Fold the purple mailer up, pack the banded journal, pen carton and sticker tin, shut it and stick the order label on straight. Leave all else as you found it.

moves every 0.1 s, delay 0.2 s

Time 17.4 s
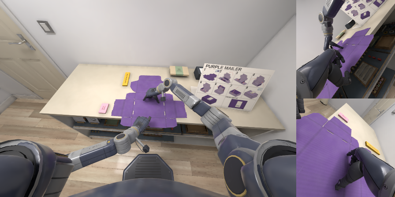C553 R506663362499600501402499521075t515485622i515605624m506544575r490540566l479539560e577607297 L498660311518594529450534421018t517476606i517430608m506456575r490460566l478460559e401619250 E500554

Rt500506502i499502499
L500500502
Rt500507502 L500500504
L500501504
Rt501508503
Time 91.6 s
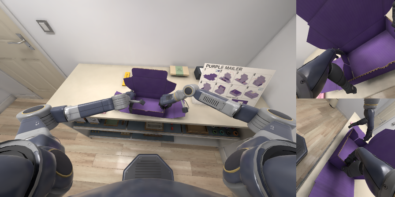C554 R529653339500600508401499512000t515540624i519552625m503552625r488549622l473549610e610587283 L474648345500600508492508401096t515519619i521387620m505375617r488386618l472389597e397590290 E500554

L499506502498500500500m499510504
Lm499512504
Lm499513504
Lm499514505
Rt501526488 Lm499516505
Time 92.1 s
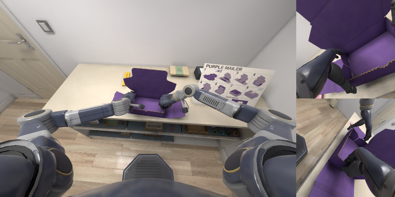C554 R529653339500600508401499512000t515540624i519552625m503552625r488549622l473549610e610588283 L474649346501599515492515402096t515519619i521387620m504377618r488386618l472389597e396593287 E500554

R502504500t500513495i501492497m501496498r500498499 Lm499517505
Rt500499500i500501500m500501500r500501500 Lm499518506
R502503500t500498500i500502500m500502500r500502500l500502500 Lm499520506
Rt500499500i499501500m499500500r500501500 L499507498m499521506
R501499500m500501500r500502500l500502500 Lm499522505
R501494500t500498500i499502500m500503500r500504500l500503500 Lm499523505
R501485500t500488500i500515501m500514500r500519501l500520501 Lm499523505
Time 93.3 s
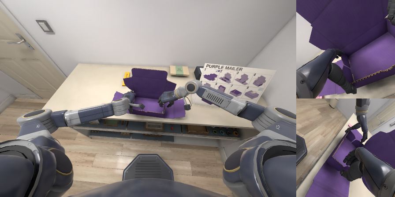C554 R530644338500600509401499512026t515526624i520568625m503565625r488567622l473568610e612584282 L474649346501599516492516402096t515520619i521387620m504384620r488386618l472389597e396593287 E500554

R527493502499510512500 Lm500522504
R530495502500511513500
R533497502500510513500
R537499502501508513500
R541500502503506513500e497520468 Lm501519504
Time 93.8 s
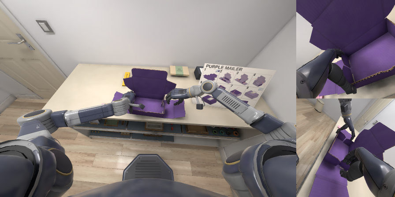C554 R542638339483598509406481528027t515526624i521567625m504567625r488567621l472570610e618589266 L474649346501599517492517402096t515519619i521387620m503388621r488386618l472389597e396593287 E500554

R545501502504505513500e495518474
R548503502504503513500e493517482 Lm501518504
R548506502504502513500e492515490
R540516501504501510500e492512498 Lt501500500m501517504
R527531500502501505500
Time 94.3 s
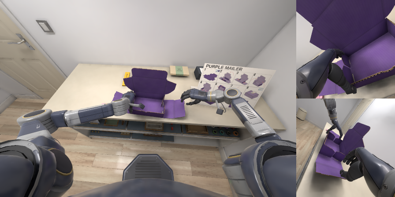C554 R565637341460590518418456536027t515526624i521567625m504567625r488567621l472570610e615600250 L473648347501599517492517402096t515519619i521387620m504388622r488386618l472389597e396593287 E500554

R514529500
R504513500 Lm501516504
R500502500500500499500
Lm501515504
Lm501515503
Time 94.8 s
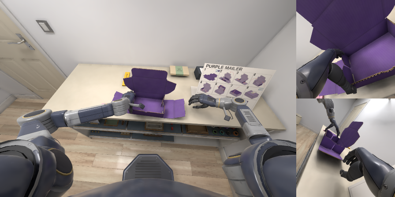C554 R578648341451585522423447536027t515526624i521567625m504567625r488567621l472570610e611605250 L473648346501599517492517402096t515519619i521387620m504389622r488386618l472389597e395593287 E500554

Lm501515503
R498502499 Lt500501500m501514503
R493511495500503500500
R487519491500506500500
R483516493e491512486 Lt500499500m501513503
R482507498501502501500t500498500i500502500m500502500r499503500l500502500e494507493
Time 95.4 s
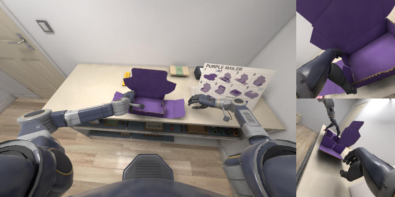C554 R577650340452585523424447537027t515526624i521567625m504567625r488567621l472570610e610607248 L473648346501599517492517402096t515520619i521387620m504388622r488386618l472389597e396593287 E500554

R483495500502501504500e495505495 Lm501513503
R483485501503500505500t500495500i500507500m500505500r500506500l500505500
R482482501503500506500i500509500r500504500 Lm501512503
R481482501503500506500t500495500i500510500m500505500r500505500l500505500
R480483502502499504500t500496500i500510500m500505500r500504500l500504500
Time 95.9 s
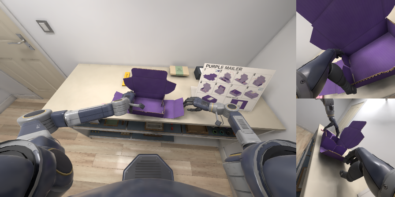C554 R568651339449582527428442539030t515524624i521568625m504570625r487571621l472572610e607612244 L473649346501599517492517402096t515520619i521387620m504388621r488386618l472389597e395593287 E500554

R479485503501499503500t500495500i501509500m500505500r500504500l500505500 Lm502512504
R477487504501498502500i501507501r500503500e501499505
R476488505501497501500t500496501i501506501m500503500r500503500l500503500 Lt499499501m502511504
R475489506500496500500
R474491507500495500500t500497500i500505500m500503500r500504500l500503500
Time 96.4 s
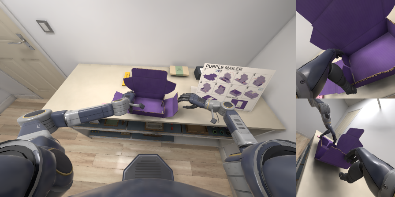C554 R557642341443577529432436536047t515517624i521580625m504577625r487577621l472580610e605613244 L473648347501599517492517402096t515520619i521387620m504387621r488386618l472389597e396593287 E500554

R474494507500494500500i500504500
R474497508500494500500t500496500i499506500m500504500r500505500l500505500e500497521
R474500508500493500500e500496524 Lt500498500m501511503
R475502508500492500500t500494500i499506499m500505500r500505500l501505499
R475505508500491500500t500496500m500504500
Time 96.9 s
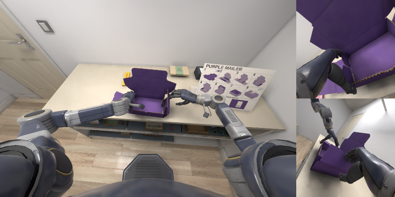C554 R543638344440576523429436529055t515513624i522585626m504581625r487582621l472584610e605612253 L473648346501599517492517402096t515520619i521387620m504387622r488386618l472389597e396594287 E500554

R476508508500490499500t500495500i500505499m500505500r500504500l501502500
R479510508500490497500t500497500m500503500
R482510507500491494500t500499500i500502500m500501500r500501500l500501500
R486510506499491489500i500496501e499483529
R491510504498492485500t500504500i500492501m500498501r500496500l500497500e502478529 Lt501500501
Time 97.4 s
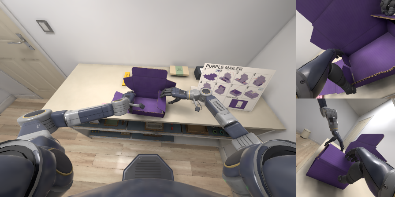C554 R531641348438578512424437516068t515506625i521592625m504586625r487588621l473589609e602610269 L474648346501599517492517402096t514519619i521387620m505387621r488386618l472389597e396593287 E500554

R493512503498495483500e502479522
R493514501499498483500t500504500i500495500m500495500r500495500l500496500e502483517
R495514500499499484500t500504500i500496500m500495500r500495500l500496500 Lt501499500m499510503
R498513500499500486500t500504500i500496500m500501500r500495500l500495500
R499512500499500488500t500504500i500495500m500502500r500495500
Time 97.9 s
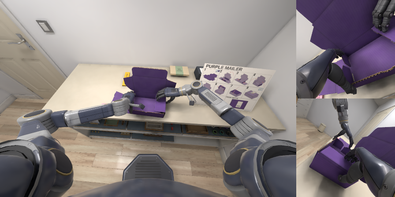C554 R526648350459591503409459507060t515509625i521585626m504584625r487584621l473586609e602601282 L474649346501599517492517402096t515520619i521387620m505387621r488386618l472389597e396593287 E500554

R501511499499500491500t500508500i501500500r500495500l500496500 Lt501499500
R502510499500500492500t500505500i500497500m500497500r500498500l500498500 Lm500511504
R503508499500500494500t500505500r500499500
R503507499500500495500t500504499i500495500m500495500r500498500l500498500
R504507499500500496500t500504499i500494500m500496500r500497500l500497500
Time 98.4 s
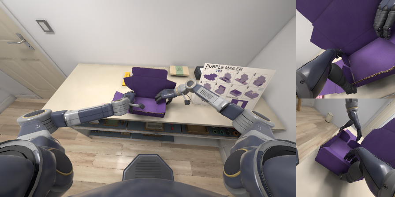C554 R527654350479598502403479508051t515517625i521582625m504584625r487577621l473579609e603595286 L474648346501599517492517402096t516519619i521387620m504386621r488386618l472389597e396593287 E500554

R504506499t500504500i500494500m500496500r500496500l500496500 Lt499501500
R504505499499500497500t500503500i500494500m500496500r500496500l500497500
R504505499499500493500t500503500i500494500m500496500r500496500l500497500e501489507
R503504499500500490500t500504499i500494499m500496499r500499500l500497500
R502503499500500493500t500505499i500493499m500496500r500499500l500496500
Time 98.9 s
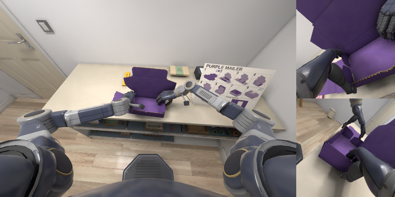C554 R529657349485599501401485508040t515522624i521577626m504577625r487574622l473575609e603595287 L474648346501599517492517402096t515519619i521387620m504386621r488386618l472389597e396593287 E500554

Rt500506499i500492499m500496500r500499500
Rt500505499m500496500
Rt500505499i500492499r500498500 Lm501512503
Rt500504499m500497499
Rt500506499i500490499m500495499r500498500l500498500
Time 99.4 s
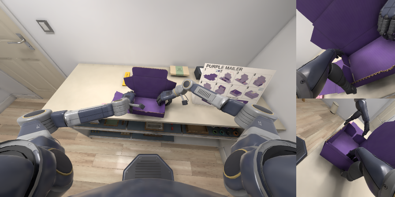C554 R530658349494600501400494508030t516529623i521574625m504574625r487572622l473571609e603590290 L474648346501599517492517402096t515520619i521387620m504386621r488386618l472389597e396593287 E500554

Rt501506499i500489499m500494499r500498500
Rt501507498i500489498m500494499l500497500
Rt501509498i500488498m500493499r500498499l500497500
Rt501510497i500487497r500497499
Rt501510497i500487497 Lm500511504
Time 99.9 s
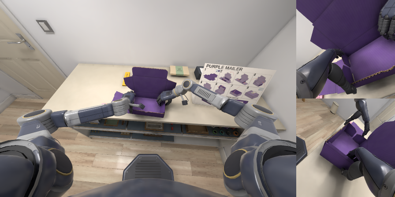C554 R530658349494600500400494508023t516533622i521572626m504572625r487570622l473569609e603590290 L474648346501599517492517402096t515520619i521387620m504386621r488386618l472389597e396593287 E500554

Rt501512496i500486497m500493498l500498500
Rt501512496m500493498
Rt501513496i499485497m500492498
Rt501515495i499485496r500498500l500499500
Rt502516495i499484496m501492498l500499500
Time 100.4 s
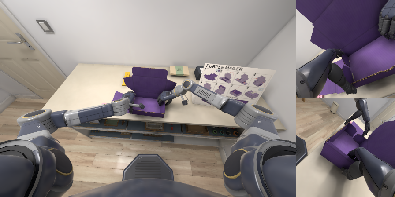C554 R530658349494600500400494508019t516535622i521570626m504569625r487568621l472566609e603590290 L474648346501599517492517402096t515520619i521387620m504386621r488386618l472389597e396593287 E500554

Rt502517493i500483495m501491497l500498500 Lm500512504
Rt502518493i500482495r501498500
hold
Rt502519492i499481494m500490496r500497499
Rt502521491i499481494l500499500 Lm500512503
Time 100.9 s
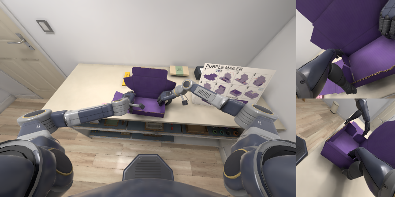C554 R530658349495600500400495508016t516537622i521568626m504568625r487567621l472564609e603590290 L474648346501599517492517402096t515520619i521387620m504386621r488386618l472389597e396593287 E500554

hold
Rt503522491i500480494m500490497
hold
hold
hold
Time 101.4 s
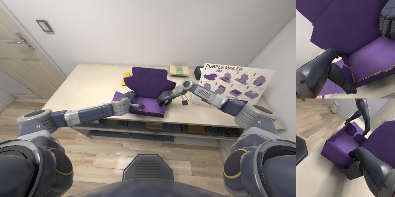C554 R530658349495600500400495508014t515538622i521567626m504567625r487566621l472563609e603590290 L474648346501599517492517402096t515520619i521387620m504387621r488386618l472389597e396593287 E500554

hold
hold
R499500499
hold
Lm500511504
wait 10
Lm501512503
hold
hold
hold
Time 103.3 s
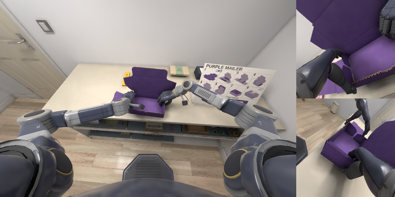C554 R530658349495600500400495508014t516538622i521567626m504566626r487565620l472562609e603590290 L474648346501599517492517402096t515520619i521387620m504386621r488386618l472389597e396593287 E500554

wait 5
Rt503521491i499481493m501490496r500499501
Lm500511504
hold
Rr500497499
hold
hold
R500500499500500504500
R500500499500500508500
R500500500501500510500
R500500500501500510500
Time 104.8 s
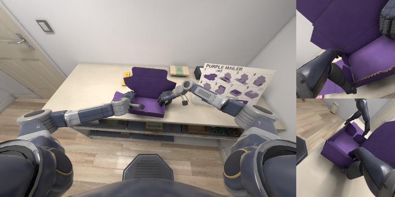C554 R530658349492600501401492508013t516538622i521566626m504565625r487564621l472562609e603591289 L474648346501599517492517402096t515520619i521387620m504386621r488386618l472389597e396593287 E500554

R500500500501500510500
R499500500500500510500m500492496r501498500l500498499 Lm500512503
R499500500500500507500
hold
hold
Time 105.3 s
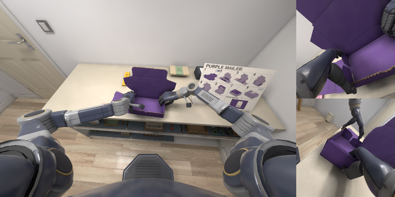C554 R530658349475597502404475507012t516538622i521565625m504565625r487564621l472563609e602599283 L474648346501599517492517402096t515520619i521387620m504386621r488386618l472389597e396593287 E500554

hold
hold
L498502498
Ri499483494r500497499l501498500 L498493498
L499486499
L501481498t500495503i500504503m500504503r500505503l500504503e500488508
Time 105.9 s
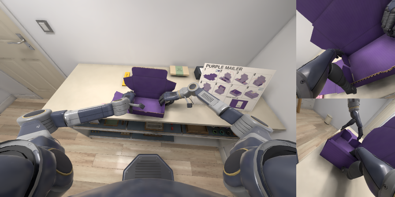C554 R530658348473596502404473507012t516538622i521565625m504564625r488564622l472563609e602600282 L473648346501599516492516402096t515520619i521387620m504388622r488386618l472389597e395593287 E500554

Rt501518493i500482494 L506478494t500488505i500512505m500505501r500512504l500510507e502488510
L511476492t500488505i500513505m500512501r500513503e506490512
L517479490499503501500t500489503i500513503r500511502l500511506
L522485487497507501500t500493502i500510501m500512500r500512500
L526491486495511501500t500495500i500511500m500512500r500513500l500507503
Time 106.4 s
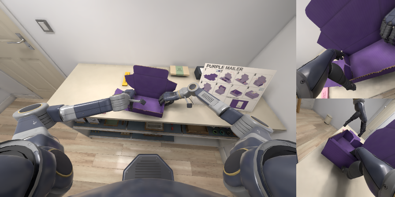C554 R530658348473596502404473507010t517539621i521565626m504564625r488563621l473561609e602600282 L476638343501599512492512401096t515511623i521397625m504403625r488396621l472397603e396588291 E500554

L529495485494513501500t500496500i500510500m500512500r500512500l500501501
L530497484494514501500t500490500i500510500m500512500r500513500l501505502e516492517
L528497485495513501500t500489500i500510500m500505500r500512500l501512502e515491516
L517498491497508501500t500489500i500510500m500504500r500511500l501518502
Lt500490500i500505500r500505500l500514501
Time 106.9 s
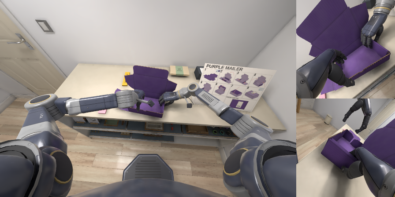C554 R530658348473596502404473507010t517539622i521565626m504564625r488563621l473561609e602600281 L490633335500600503472503404068t515500625i521414626m504421626r488414622l472405607e404584299 E500554

Lt500490500i500506500r500503500l500505500
Lt500501500i500502500l500502500
Lt500494499i500507499m500503499
Rt500518492r500498499 Lt500497500i500501500m500500499
L500499498t500494500
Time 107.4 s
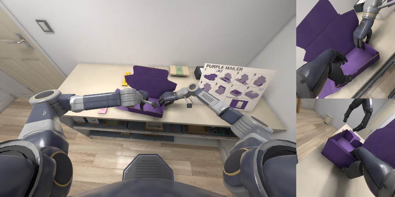C554 R530658348473596502404473507010t517540622i521565626m504564625r488563621l473561609e602600281 L495633333499600500465500406046t515486625i521424626m504425626r488425621l473422609e406583302 E500554

L500499497t500494500i500501500m500501500
L500499497t500498500i500499500m500500501
hold
Rt499517493i499481493l501499500 Lm500499500
hold
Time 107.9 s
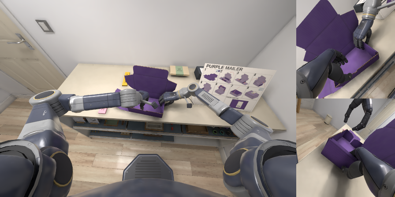C554 R530659348473596502404473507010t517540621i521565626m504564625r488562621l473561609e602600281 L495632333500600500465500406038t515480625i521427626m504427625r488425621l473423609e406583302 E500554

L500500500500501500500t500503500i500498500m500497500r500498500l500498500
L500501504500507500500t500510500i500490500m500490500r500490500l500492500
L500503509500514500500t500510500m500490500
L501504511500518500500
L501504512500518500500l500497500
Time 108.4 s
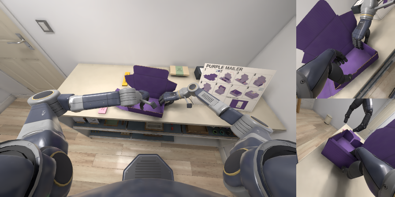C554 R530658348473596502404473507010t516540621i520565625m504564625r487562621l473561609e602600282 L495633334499600500458500409050t515486625i521420626m504420625r488419622l473418609e406583301 E500554

L500504512500518499500
L501504512500518499500l500498500e496487501
L501504512500518500500
L501504512500518500500
L501504511500518499500
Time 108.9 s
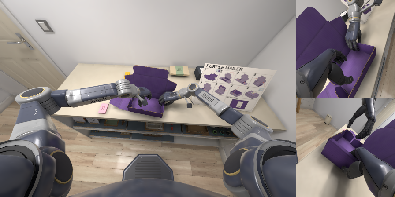C554 R530658348473596502404473507010t516540621i520565625m504564625r487562621l473561609e602600281 L496636341499600500430500429060t515491625i521416626m504416625r488415621l472413609e402577300 E500554

L501504511500518500500
L501504512501518500500
L501505512501517500500
L501509509500515500500e509509504
L501514507500513499500e510512503
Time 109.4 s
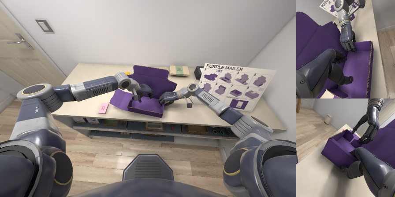C554 R530658348473596502404473507010t516540621i520565625m504564624r487562621l473561609e602600281 L496638348499600500410500456060t515491625i521416626m504416625r488415621l473413609e404575302 E500554

L500523505500509500500
L499530502501505500500
L499533500501502500500
L499534499e508518498
L500531499
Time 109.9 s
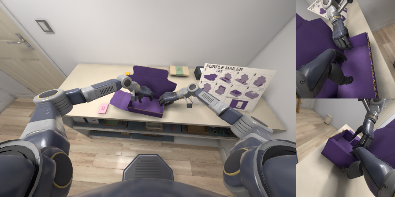C554 R530659348473596502404473507010t516540621i520565625m504564624r487562621l473561609e602600281 L497650352500600500404500473060t515491625i521416626m504416625r488415621l473413609e409583303 E500554

L500526499
Rt499516493l499499500 L500522499
L498523498
L497525498
R499500500m501494498l501500500 Lt500496500i500497500
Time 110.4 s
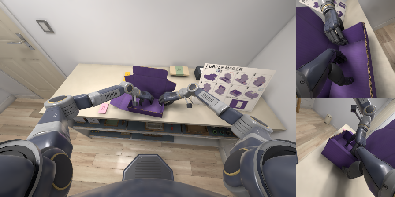C554 R530659349473596502404473507010t515540621i520565625m504564624r487562621l472561609e602600283 L498661353501600501404501472061t515493624i521418625m504416625r488415621l473413609e412591303 E500554

Lt500495501i499496501
L495525497t500494501i499495501m500498501
Lt500493501i499494501
R502499499 Lt500492501m500497501
R505498498 Li499493500
R508498498t500517493i500479492m500492497l501497499e506496496 Lt500491501
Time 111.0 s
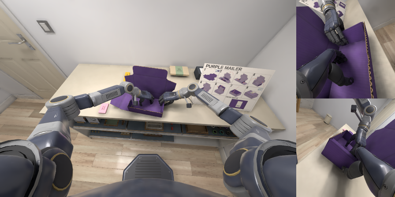C553 R530659350473596502404473508010t515540621i520565625m505564625r487562621l473562610e602600284 L498661354501600501404501473061t515494624i521418625m504417625r488415621l473413609e413591304 E500554

R510497498 Li499493500
R512496497t504520491i501481494m500491497l500498499
R513496498 Lt499493500
R511496499i500480493 Lt498494501m498502502
hold
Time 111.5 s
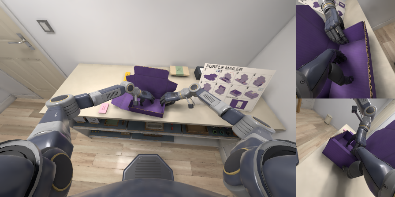C553 R533659348473596502404473507007t516543621i521566626m504564625r487563621l472561609e604600282 L499661353500600500404500473062t516490624i521413625m505412625r488415621l473413609e414591304 E500554

Li498501501m498505502
Lt498498500i499500500m498501501
R507496501 Lt499495500i500504500m499502500
Lt499489499i501507500m499504500
Lt500481498i501512500m499506500
Lt499483498i500511500
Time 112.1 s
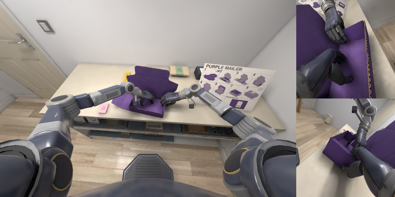C553 R534659348473596502404473507007t516543621i520566626m504564625r487563621l472561609e604600282 L499661353500600501404500473062t517488624i520411625m505411625r488415621l473413609e414591304 E500554

Lt499486499i500510500m499505500
R508495501 L494525497t498491500
R509495500 L493526498t498495501i500507501m500502501
R509494500 L493526498t497498501i499506500
R509494501 L491527498t497502501i499505500
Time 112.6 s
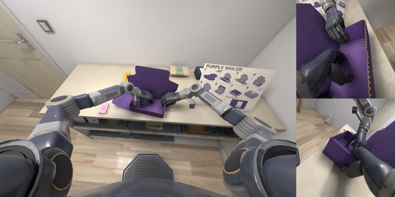C553 R534658348473596502404473507007t516543621i520566626m504564625r488562621l472561609e604600281 L498661354501600500404501473056t518484623i522411625m504414624r488415621l473413609e413591303 E500554

R510493501 L490527498t496504501i499505500m500500501
R510493500 L490527499
R510493500 L491527499t496507502i500504501
R509493501
L491527498t495510502i499504500
